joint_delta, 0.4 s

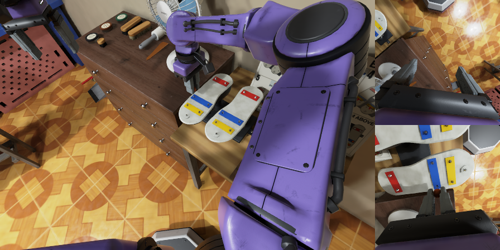R joints 109 37 55 80 -45 -84 15, 586 -242 204, 0 0 -100, -69 72 0, 17. L joints 140 -3 23 61 17 -97 51, 588 100 417, 0 0 -100, 0 100 0, 94. Torso joints 811. Base. Camera 111 -238 681, 56 5 -83, -10 -99 -13

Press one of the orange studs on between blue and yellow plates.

R482496495494485523491483 B500500500
